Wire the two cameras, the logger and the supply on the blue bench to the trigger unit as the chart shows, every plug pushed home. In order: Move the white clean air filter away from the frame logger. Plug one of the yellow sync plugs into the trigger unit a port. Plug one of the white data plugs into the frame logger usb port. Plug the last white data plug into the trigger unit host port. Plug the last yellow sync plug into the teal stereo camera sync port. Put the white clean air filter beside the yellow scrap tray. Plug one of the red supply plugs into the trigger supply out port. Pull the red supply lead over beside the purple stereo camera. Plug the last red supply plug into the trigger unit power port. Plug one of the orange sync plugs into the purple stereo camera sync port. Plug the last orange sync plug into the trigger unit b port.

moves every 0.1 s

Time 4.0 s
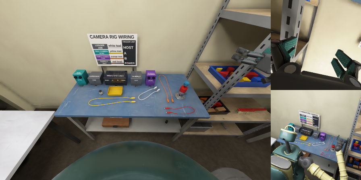C546 R635545354505506600400501505112e679607207

R499500500
R499498500
R499493500e500493500
R499486500e500486500
R499480500e500481500
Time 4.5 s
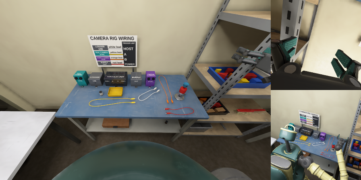C546 R635544354505506600400500505112e679607208

R499476500e501478501
R499474500e501477503
R499477500e500478501
R499477500e500478500
R499476499e500478500
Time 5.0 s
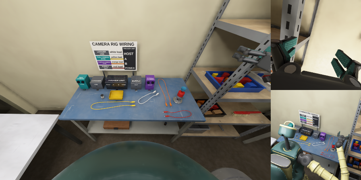C546 R635543354505506600400500505112e680607208

R499477500e500478500
R499479500e500478499
R499480500e500480499
R499479500e500480500
R499478500e500479500
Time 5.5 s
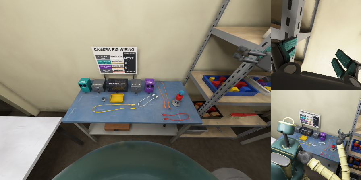C546 R635543354505506600400500505112e680607208

R499478500e500478500
R499479500e500479499
R500483500e499481497
R500489500e498486496
hold
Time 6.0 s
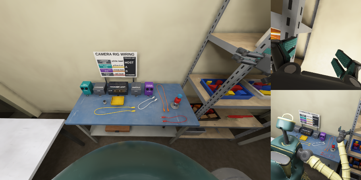C546 R635545354505506600400501505112e679607207

R499499500
hold
hold
hold
hold
B500500505
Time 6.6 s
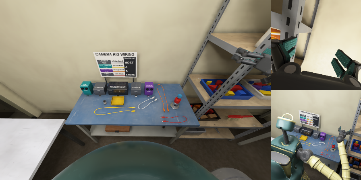C546 R635545354505506600400500505112e679607207

B500500514
B500500523
B500500532
R497499501 B500500540
B500500549
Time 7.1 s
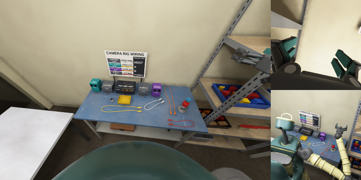C546 R634545354505506600400500505112e679607204

R498500501 B500500556
B500500562
B500500568
R498499501 B500500573
R498499501 B500500577
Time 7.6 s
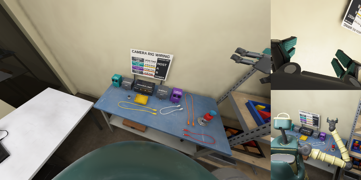C546 R634545355505506600400500505112e679607203

B500500579
B500500582
B500500581
B500500581
B500500580
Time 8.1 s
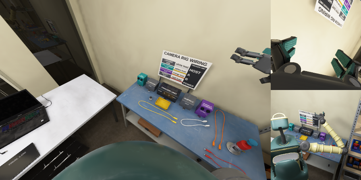C546 R634545355505506600400500505112e679607203

B500500576
B500500575
B500500569
B500500564
B500500557
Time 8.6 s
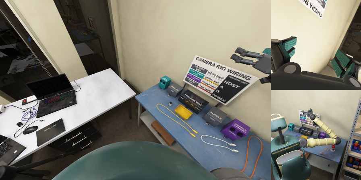C546 R634545355506506600400500505112e679607204

B500500550
R500499498 B500500542
B500500534
B500500526
B500500517
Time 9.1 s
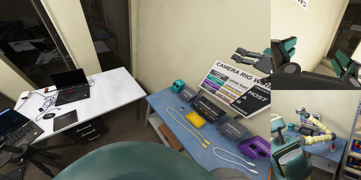C546 R634545354506506600400500506112e679607206

R500500498
B507500501
B521500499
B535500499
B546500499
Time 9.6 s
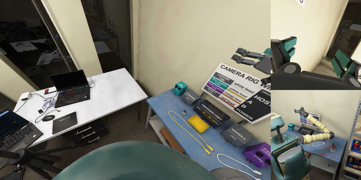C546 R635545354505506600400500505112e679607205

B554500498
R499499500 B556500498
B554500499
B548500499
B537500499
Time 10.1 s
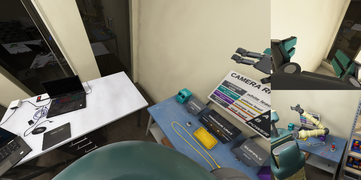C546 R635546354505507600400500505112e679607204

B524500500
B510500499
B501500494
B499500485
B500500476
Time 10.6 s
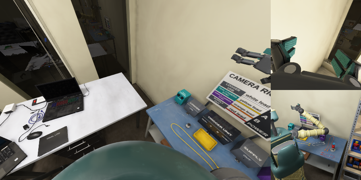C546 R635545354506506600400500506112e679607209

R501500500 B500500467
B499500458
B499500450
B500500443
R499500500 B500500436
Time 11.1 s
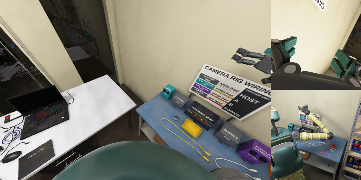C546 R635545354505506600400500505112e679607212

R500500500 B500500431
B500500427
B500500422
B500500421
B500500418
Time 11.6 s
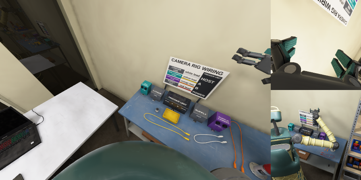C546 R635545353505506600400500505112e679608212

B500500418
B500500420
B500500421
B500500424
B500500427
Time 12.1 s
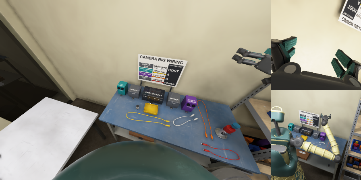C546 R635545353505506600400500505112e679608212

B500500431
B500500437
B500500443
B500500451
R498500501 B500500459
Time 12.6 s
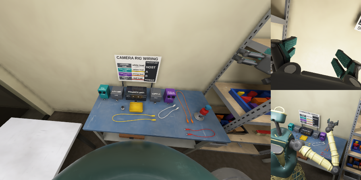C546 R635545354505506600400500505112e679608210

B500500468
R498499501 B500500476
B500500484
R498500502
hold
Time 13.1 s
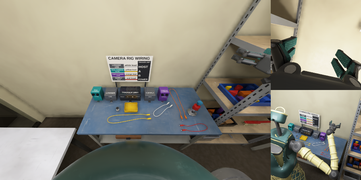C546 R635545354505506600400500505112e679607207

hold
hold
R499499499
hold
hold
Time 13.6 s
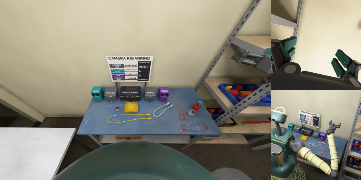C546 R635545354505506600400500505112e679607207

hold
hold
R497490507504500492460
R494479516508501484460
R486470525511500476460
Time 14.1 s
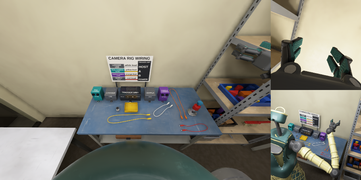C546 R633539359506498600402516507075e680604211

R479465529513499470466
R473468528514498469500
R467472526514497470500
R458477525513495469500
R451482526513494468500
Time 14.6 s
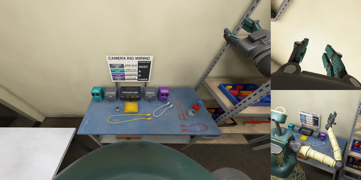C546 R615524374492474596426566512055e685588227

R445489525513492468500
R441495523512491468500
R440502520511491470500
R440508517511491471500
R441515515510490472500
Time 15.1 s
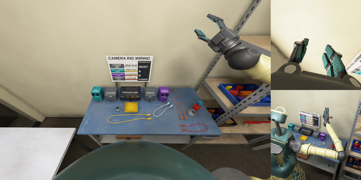C546 R585525385460467586470593521055e685569245

R440520514509489472500
R440526512508489473500
R442530510508489474500
R445533507508489475500
R448535506507489477500
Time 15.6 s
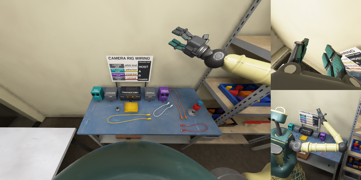C546 R554540391432482571510593534055e681557265

R450539505507489477500
R449544503507488476500
R452546501507488477500
R456545500506488479500
R460545499506488480500
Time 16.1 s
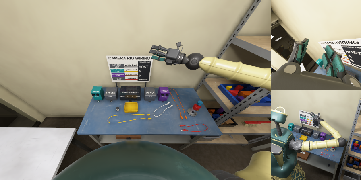C546 R529564392415506553537578551055e674560286

R461547498506488481500e484507535
R461551496507488480500e480501536
R460553494507487479500e478500537
R463556494506487479500e478501536
R466556493506487480500
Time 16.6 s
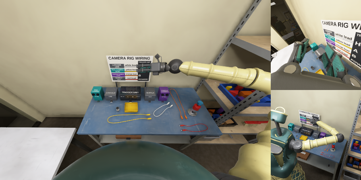C546 R508592390412533535548553570055e663563306

R469552492506487482500
R471550492506488483500
R472551491506488483500e470495533
R472554489506487483500e467497534
R472556488506486483500e464498535
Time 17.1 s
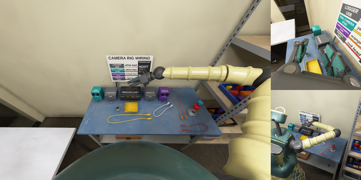C546 R493621385420557519541530586055e648562325

R472555488506487483500e461497535
R471556486506487484500e458499535
R471557486506487484500e454500535
R473554486505487486500
R473552485505488487500
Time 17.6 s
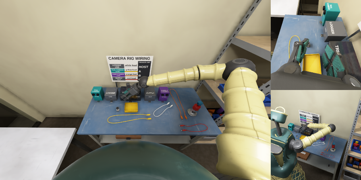C546 R477653378435576508524511597055e625563343

R473551484505488487500e451504528
R473549483505488487500e449509526
R477542484504489489500e454508521
R483530488504491492500e463503515
R491515493502495495500e479502508
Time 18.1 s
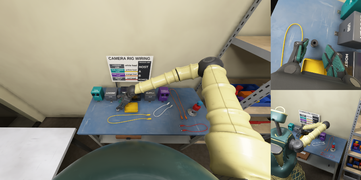C546 R466675371449586502505500600055e601567356

hold
hold
hold
R493511499
R486523498
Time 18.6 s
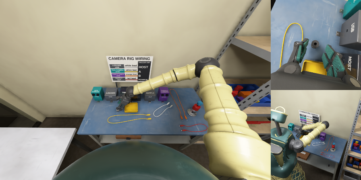C546 R463678370450587502505500600055e597568357

R482528498e480522507
R484525498
R491515498
R497504499
hold
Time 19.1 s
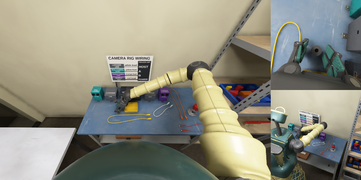C546 R458686370450587502505500600055e590575360

hold
R500500500500500500460
R500500500500500500460
R500500500500500500460
R500500500500500500465
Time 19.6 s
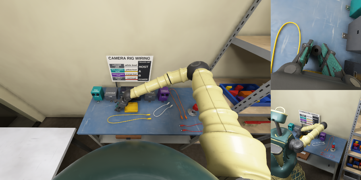C546 R458686370450587502505500600027e590575360

hold
hold
R499497500
R497484498501500500500
R492471495502501500500e497482500
R481468486506502496500e484478503
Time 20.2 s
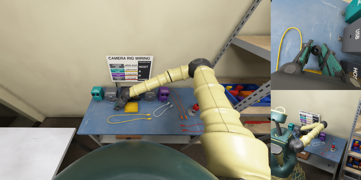C546 R456678368451587505506498600027e590570359

R469471477512503493500e464481507
R459479470517504492500e448487510
R453486467519505492500e433495510
R449493463515504495500e430507507
R447497461507502499500e436514503
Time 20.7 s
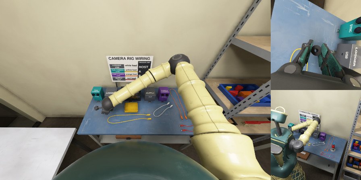C546 R433670351462587531511471595027e562566364

R449502461496499504500e455518501
R449506460486496507500e470527500
R452515462482494508500
R456525465482494508500
R468530475487496506500
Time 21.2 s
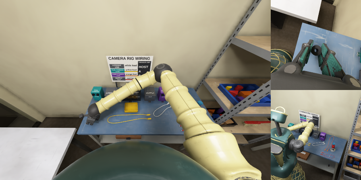C546 R407678331452587506506496600027e542581363

R484530487493498503500e491531497
R495524495e498523498
R500515499
R500507501
R500503500
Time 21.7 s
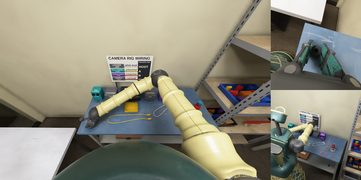C546 R404686330450587503505500600027e539590362

hold
hold
R500501500500500500519
hold
hold
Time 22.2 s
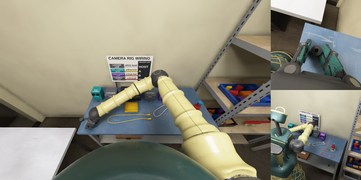C546 R404686330450587503505500600046e539591362

hold
R500499500
R504493500
R508485499
R512479499
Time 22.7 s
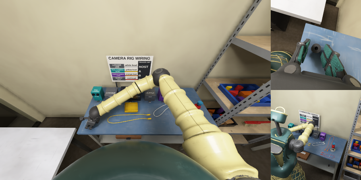C546 R407682329450587503505499600046e541588363

R513477499e515484503
R510483500
R504493500
hold
hold
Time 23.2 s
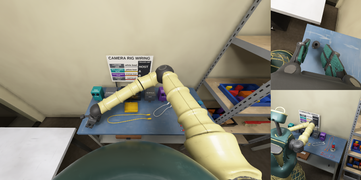C546 R410676329450587503505499600046e545583364

R512493503500500500514
R526487506501499499500
R539488511510495496500e526473502
R546492512519491493500e518465500
R542495511523487490500e507459499
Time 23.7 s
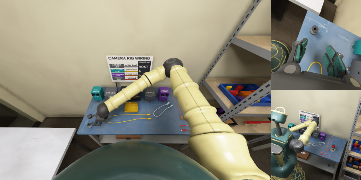C546 R428672334455588515495481598060e555572364

R535496510524483488500e494457497
R530497509523480487500e490458496
R529497509521478487500e489457494
R530497508518475487500
R530497507515473487500
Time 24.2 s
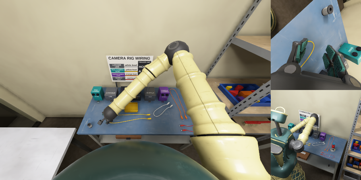C546 R444670338464587533451453573060e552550361

R530498507513473487500
R530498508512473486500
R530498508512473486500
R530498508512473486500
R530498507511473486500
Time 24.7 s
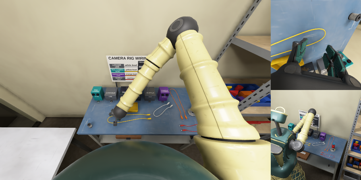C546 R461669342468588536413458525060e548526354

R530499508511473486500
R530500508511473485500
R530500507510473485500
R530500508510473485500e490478487
R531500508510473485500e500486492
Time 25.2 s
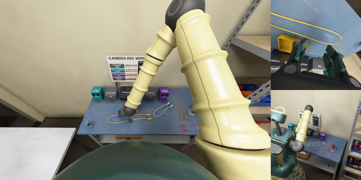C546 R478669347473588539406484470060e541511346

R531501508509473485500e509492496
R531502508509473484500e516497500
R530502507509473484500e520500502
R529502507508473485500e522501502
R530503507508473484500e522501502
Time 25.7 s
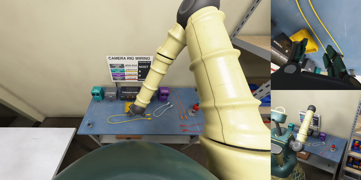C546 R494670351478589541433517427060e550509346

R530503507507473484500e522501501
R530503507503473484500e518495497
R529503507498473483500e508488493
R530504506492473483500e489479487
R529504506487476485500e463473481
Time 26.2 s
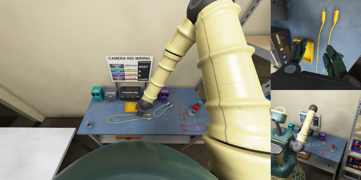C546 R511673354487595528485526405060e556505343

R528504505485481488500e447477481
R526505505484486490500e436486482
R525506506485489492500e428496484
R521511506489492495500e444508494
R517516505493495496500e471516505
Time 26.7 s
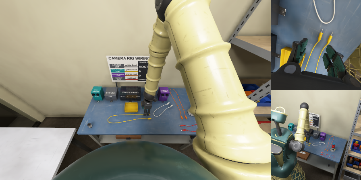C546 R524677357497600502510503401060e529500337

R511513503496498498500e488513506
R505505501e495505502
Re497500499
hold
hold
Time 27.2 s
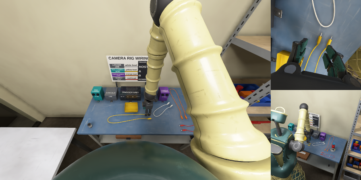C546 R526680358498600500511500401060e526503338

hold
R502513497500501500466
R502525494
R502526495
R502518499
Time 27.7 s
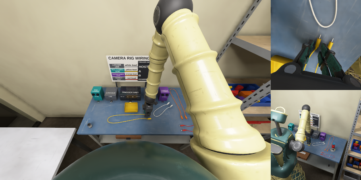C546 R527689356498600500510500401026e530510343

R500512499
R499509499
R500505500
hold
R500504500500500500500
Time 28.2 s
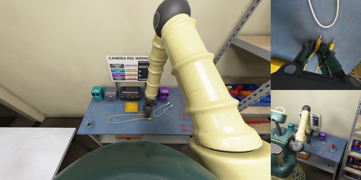C546 R527691356499600500510500401026e531513346

hold
hold
R500504500500500501490
R500504500500500501490
R500504501500500501478
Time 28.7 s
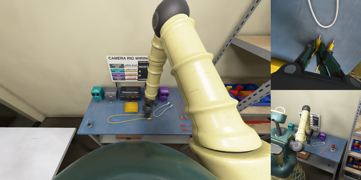C546 R527691356499600500510500400013e530513346

hold
hold
hold
R500501500
R500488500
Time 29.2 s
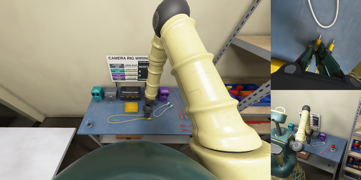C546 R527690356499600500510500401011e530513345

R500473501500502501500
R499465501503513502500
R497467500506524503500
R498474502507530505500
R499482503507531507500e571490501
